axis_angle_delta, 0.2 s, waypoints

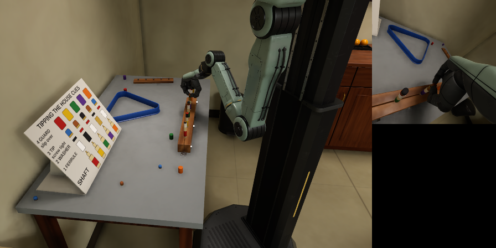R 147 -448 122, 1 -4 -100, 35 -94 4, 1, tips 23 41 129, 25 68 130, 8 54 76, -14 52 67. Base. Camera 641 673 767, -32 -77 -55, -92 38 1

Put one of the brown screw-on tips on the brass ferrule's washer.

position: 0.0 0.0 -0.2; gripper: 0.0; thumb: 0.1 0.5 -0.2; index: 0.0 -0.5 -0.2; middle: 0.0 0.0 0.0; ring: 0.0 0.0 0.0
base: 0.0 0.0 0.0
